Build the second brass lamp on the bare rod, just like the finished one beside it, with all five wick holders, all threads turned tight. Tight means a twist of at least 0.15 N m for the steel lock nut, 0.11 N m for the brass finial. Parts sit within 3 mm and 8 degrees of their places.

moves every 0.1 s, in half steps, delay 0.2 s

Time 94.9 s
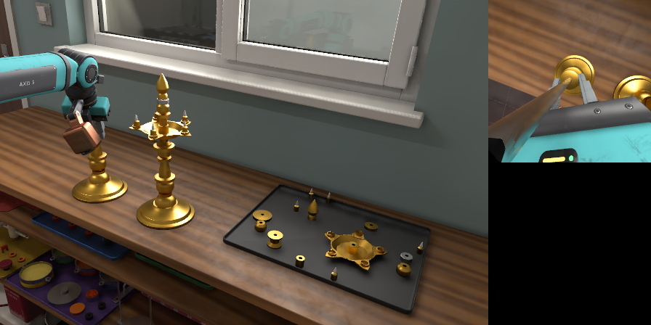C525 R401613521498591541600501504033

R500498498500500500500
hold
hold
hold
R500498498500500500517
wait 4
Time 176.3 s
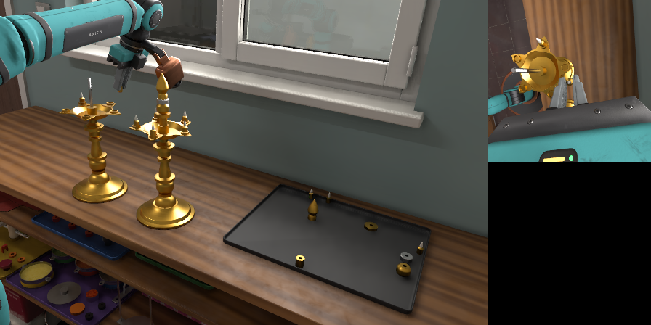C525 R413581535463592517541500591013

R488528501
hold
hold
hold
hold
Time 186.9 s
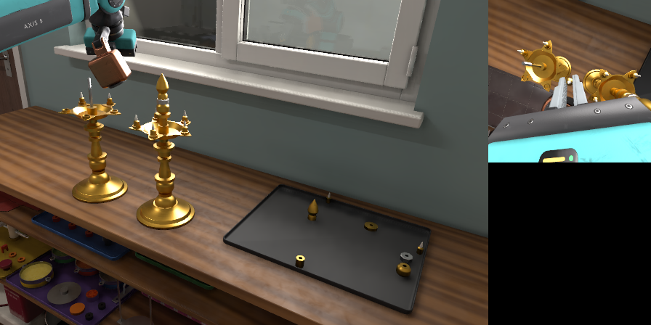C525 R418569509497591540600500508013

R366556523500484502500
R379558521500486502500
R401558517500488502500
R436552510
R466544505
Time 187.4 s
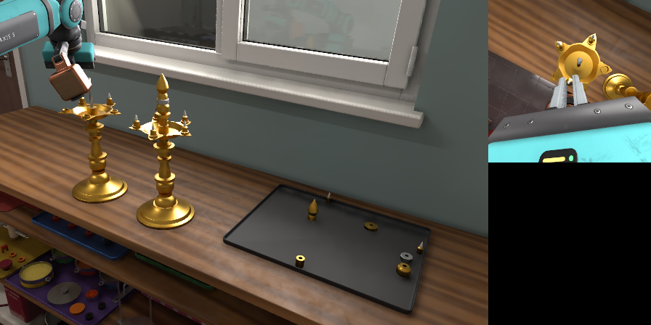C525 R391580514493592540598499519013

R488530502
hold
hold
hold
hold
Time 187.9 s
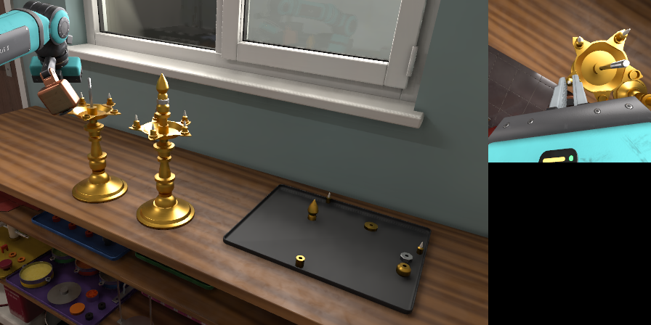C525 R385587515492591539598500521013

hold
hold
R502498496
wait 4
R500500496
R498504496
R498508496
R498510496
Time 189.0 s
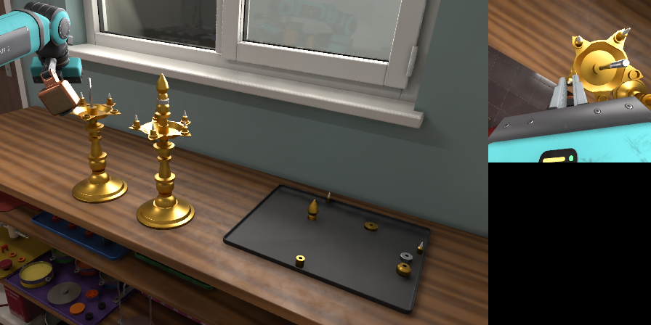C525 R386587515492591539598500521013

R500510498
R500510498
hold
hold
hold
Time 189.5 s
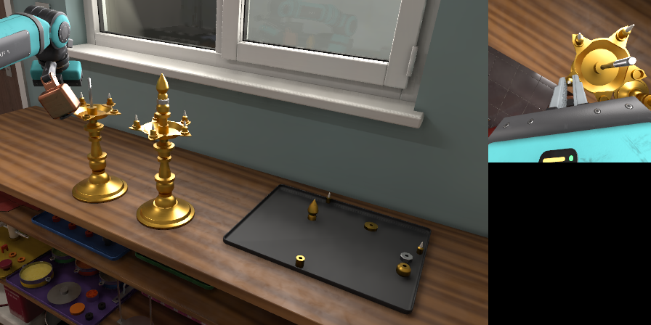C525 R385590515492591539598500521013

hold
R500498498500500500514
hold
hold
hold
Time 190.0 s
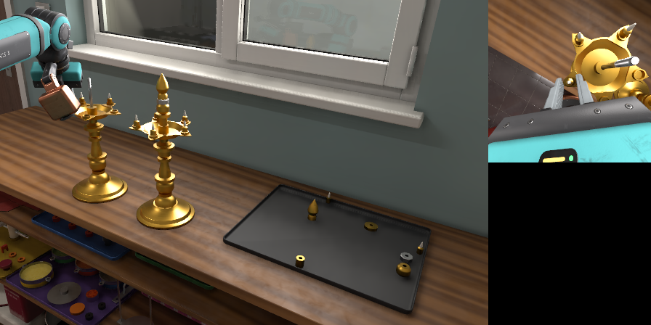C525 R385590515492592539598500521027

R500488496
R500470496
R504454490
R512448482502502500500
R530462460502504500500
R552486432502508500500
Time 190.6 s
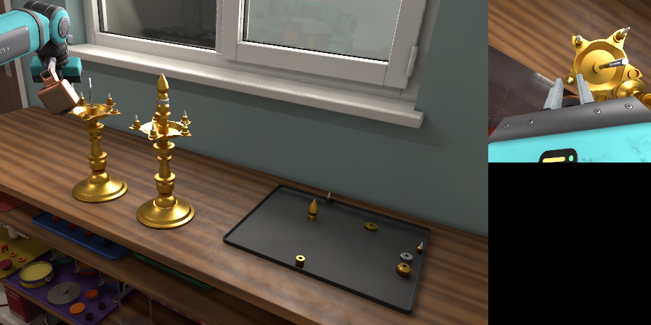C525 R386585514492591540598500521027

R569514409502510500500
R580532394504512500500
R584544393504514500500
R586550395504514500500
R588552401502514500500
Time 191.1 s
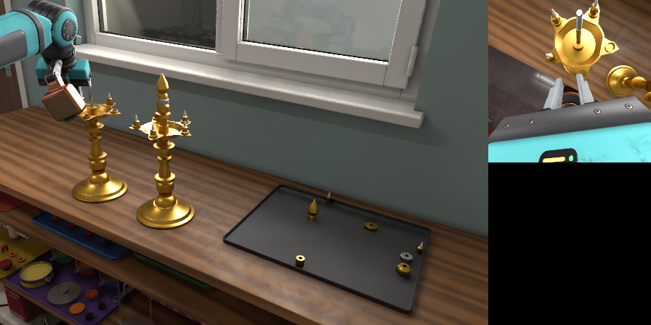C525 R401588495494590543599500514027

R589552410502512498500
R593552418500512498500
R597552426500512498500
R605552431500512498500
R615554438502510498500
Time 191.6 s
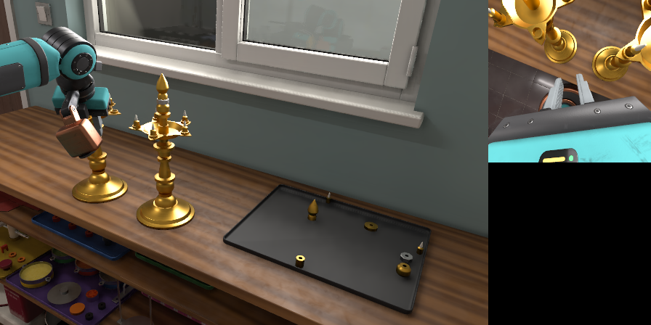C525 R417597479497589545600500506027

R624556444502510500500
R632556455500510500500
R635556464500510498500
R640554475500510498500
R642552483500510498500
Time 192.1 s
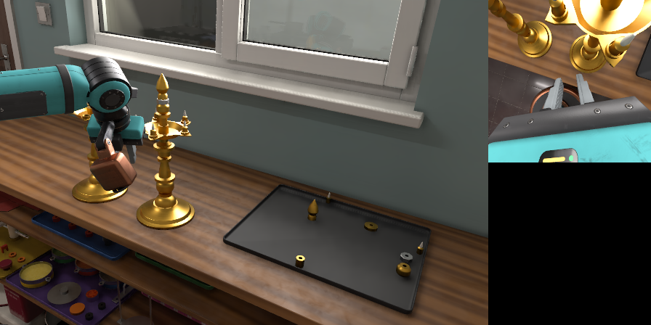C525 R444609468500589546600500499027

R644550496499510498500
R645548506499510498500
R642546517498508499500
R642542528498510501500
R640540538497508499500
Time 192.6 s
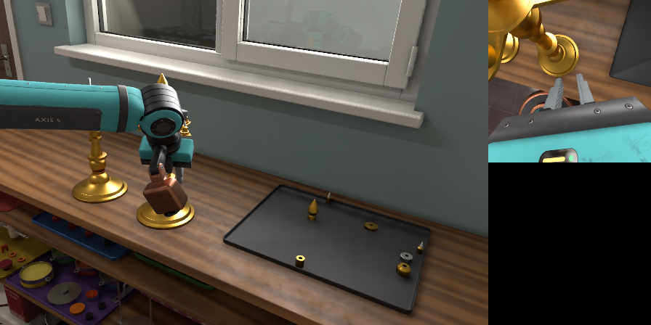C525 R473619468503589546600500493027

R639536545499510498500
R636534551499510498500
R634530555499510498500
R632528558497508499500
R632524561497508499500
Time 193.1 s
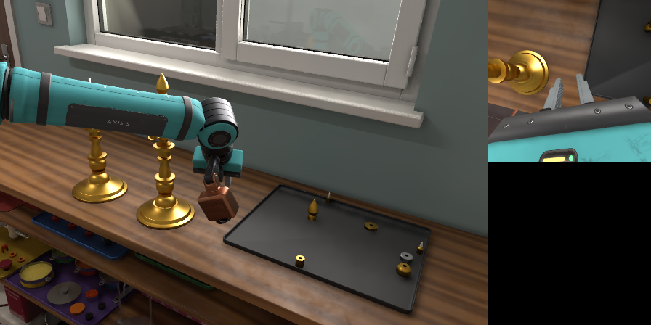C525 R498626477505589545599500488027

R632522563498510501500
R631520564500510500500
R630518566499510498500
R628514567499510498500
R626512569499510498500
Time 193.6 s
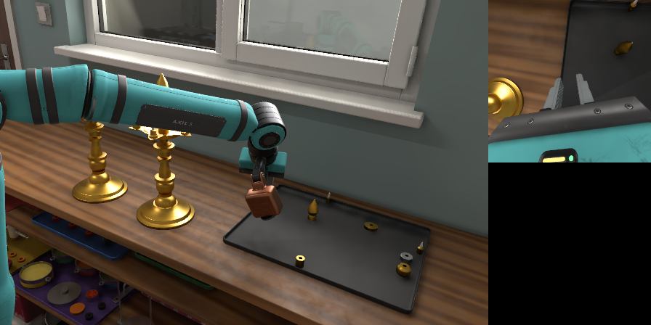C525 R526631490508590543598500482027

R626510570500510500500
R626508571498510501500
R626510572497510499500
R625512572497510499500
R623514570499510498500
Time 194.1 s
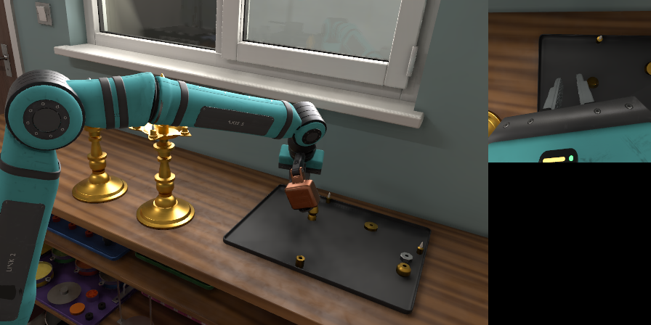C525 R552634505510591540597500475027

R608520561
R586526549500506500500
R551532531
R524536514
R506528503
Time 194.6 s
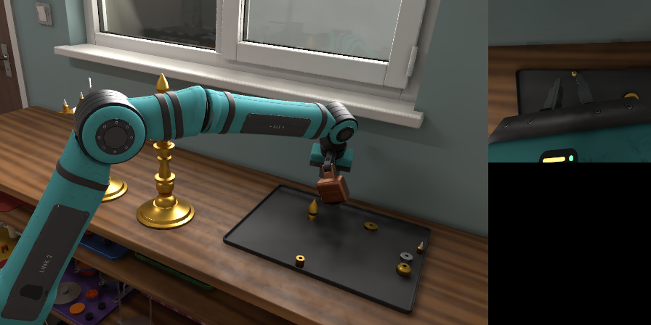C525 R573639517512592538595500470027

hold
hold
hold
hold
hold
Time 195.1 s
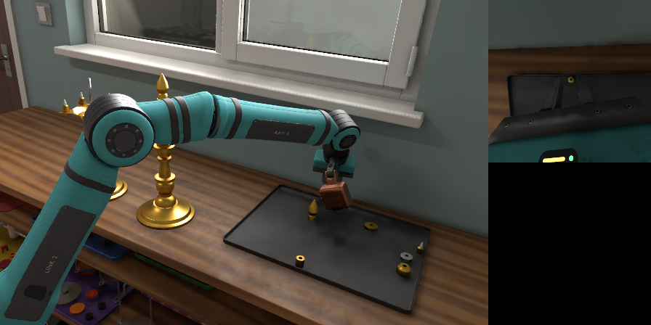C525 R574643517512591539595500470027

hold
R496496498
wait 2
R497512499
R496530500
R496546500
R497548499
R499534498
hold
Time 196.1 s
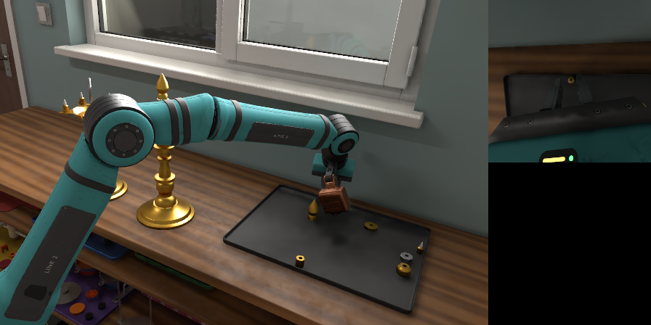C525 R573648517512591539595500470027

hold
R497498499499502498473
R497496499
hold
hold
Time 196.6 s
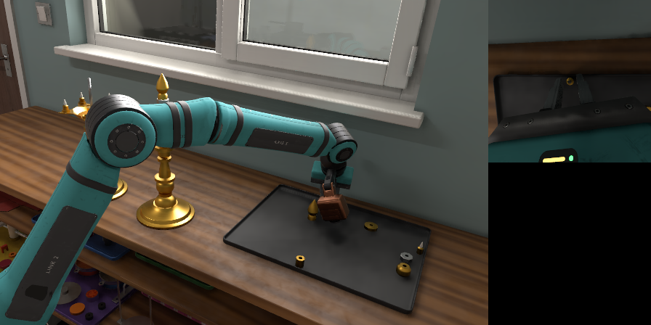C525 R573652517512591538595500469027

hold
hold
hold
hold
hold
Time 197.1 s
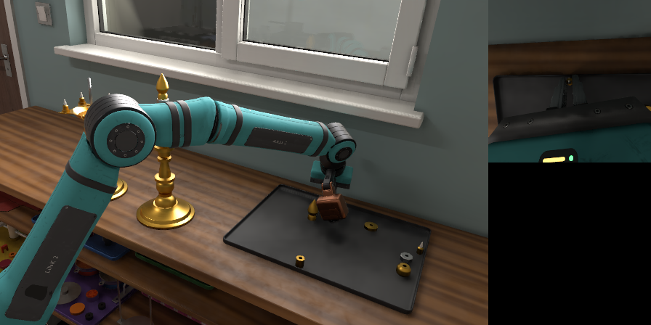C525 R573651517513592538595500469012

hold
R499478498
R496460498
R484436493
R467422487502498499500
R438414476
R412412468
R392418461500498500500
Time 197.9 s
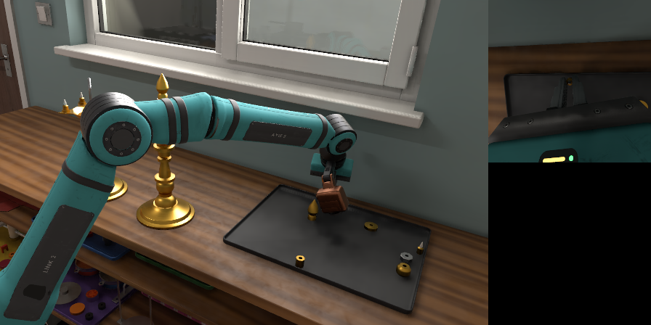C525 R569640516513591539595499470012

R383422457
R380428456498496501500
R378430457
R378430459
R377428461501496502500
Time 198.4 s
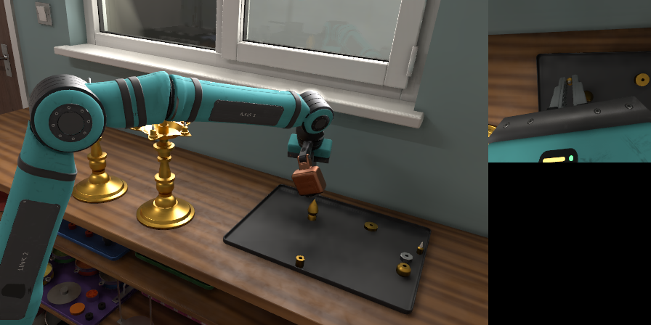C525 R547625508513591539596499471012

R379422467
R382418472501496502500
R382412480500496500500
R386408487500494500500
R388404494500494500500
